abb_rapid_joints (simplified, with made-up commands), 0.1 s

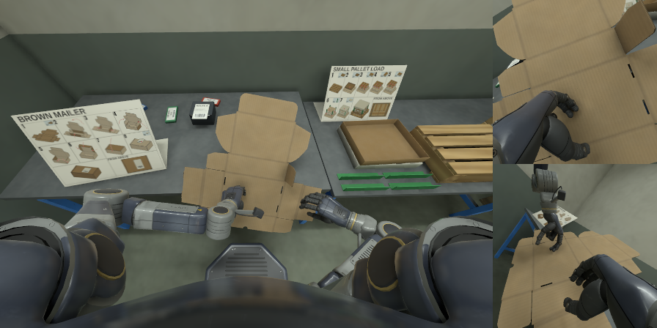R joints 31 -12 26 97 75 -110 -101, 289 -229 29, 33 47 -82, 47 67 58, 32, tips 15 24 124, 21 70 125, 4 70 125, -12 71 122, -28 72 109. L joints 41 46 -130 115 -8 -78 105, 327 17 5, 5 -19 -98, -100 -1 -4, 59, tips 15 -8 125, 24 -84 125, 5 -79 126, -9 -40 66, -21 -39 59. Torso joints 581. Base. Head 0 57. Camera 98 0 649, 54 0 -84, 0 -100 0
T_ROB_R: MoveAbsJ [31.4,-12.3,25.8,97.3,75.0,-109.6,-100.9], v10, fine, tool0;
T_ROB_R: g_MoveTo 31.5;
T_ROB_R: Set_thumb [15.3,23.7,124.3];
T_ROB_R: Set_index [20.8,70.2,125.2];
T_ROB_R: Set_middle [4.3,70.2,125.4];
T_ROB_R: Set_ring [-12.2,70.5,121.6];
T_ROB_R: Set_little [-27.5,72.5,109.1];
T_ROB_L: MoveAbsJ [41.4,45.8,-130.1,114.6,-7.6,-78.3,105.2], v10, fine, tool0;
T_ROB_L: g_MoveTo 58.5;
T_ROB_L: Set_thumb [15.2,-8.1,124.7];
T_ROB_L: Set_index [23.9,-84.0,125.1];
T_ROB_L: Set_middle [5.4,-79.2,126.0];
T_ROB_L: Set_ring [-9.5,-39.9,65.5];
T_ROB_L: Set_little [-21.1,-38.6,59.4];
Set_torso [581.2];
Set_base [0.0,0.0,0.0];
Set_head [-0.1,57.3];

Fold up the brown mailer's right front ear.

T_ROB_R: MoveAbsJ [31.3,-12.2,25.7,97.6,74.7,-109.4,-100.6], v20, fine, tool0;
T_ROB_R: g_MoveTo 31.6;
T_ROB_R: Set_thumb [15.4,23.4,124.3];
T_ROB_R: Set_index [20.8,70.3,125.2];
T_ROB_R: Set_middle [4.3,70.3,125.4];
T_ROB_R: Set_ring [-12.2,70.0,121.7];
T_ROB_R: Set_little [-27.4,73.1,109.1];
T_ROB_L: MoveAbsJ [41.4,46.3,-129.2,113.5,-6.2,-76.8,104.4], v50, fine, tool0;
T_ROB_L: g_MoveTo 71.2;
T_ROB_L: Set_thumb [15.3,-8.1,124.7];
T_ROB_L: Set_index [24.6,-87.1,126.1];
T_ROB_L: Set_middle [7.4,-102.2,125.0];
T_ROB_L: Set_ring [-9.5,-39.8,65.5];
T_ROB_L: Set_little [-20.9,-38.7,59.5];
Set_base [0.0,0.2,0.0];
